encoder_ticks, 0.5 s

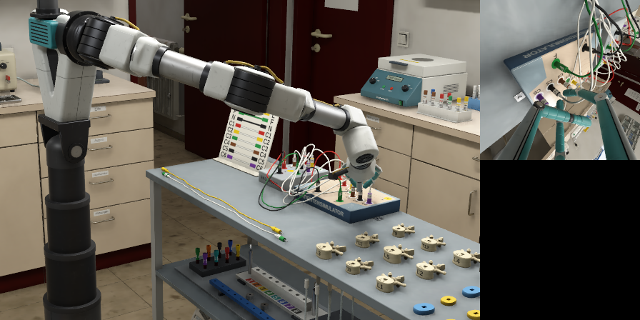R joints 66 63 -85 67 136 -37 -67, 705 -442 80, 59 50 -63, 49 40 78, 41, tips 0 53 154, 12 7 199, -12 7 199. Torso joints 489. Base. Camera -837 -1829 763, 60 75 -28, 79 -62 2
2799,2762,1081,2807,3594,1630,1280,41,0,53,154,12,7,199,-12,7,199,489,0,0,2048

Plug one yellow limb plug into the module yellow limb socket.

3047,2883,829,3138,3184,1730,1911,41,0,53,154,12,7,199,-12,6,199,490,0,0,2048
